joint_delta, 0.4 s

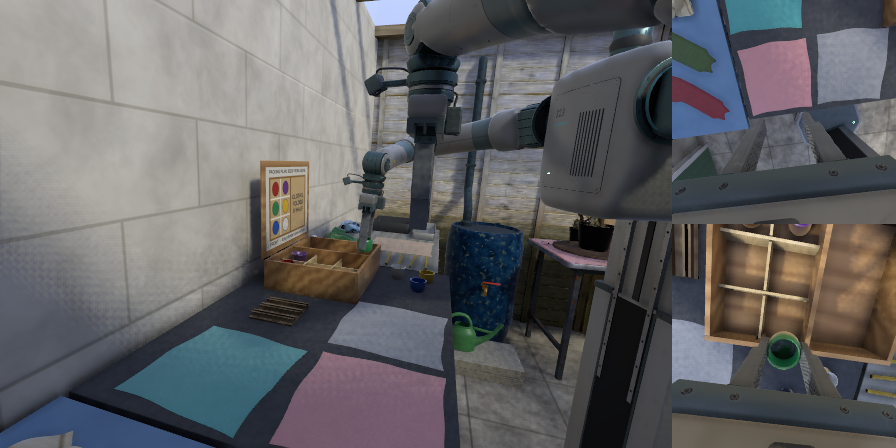R joints 79 60 -97 118 -107 77 -104, 527 -333 144, 8 -2 -100, -27 -96 0, 48. L joints 91 49 -80 126 -83 98 -118, 482 220 328, -1 0 -100, -27 -96 0, 59. Torso joints 810. Base. Camera 597 725 409, 2 -98 -19, -100 -3 4

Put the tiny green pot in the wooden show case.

R508389518338531500445496 L500501500501501500500500 B500500500
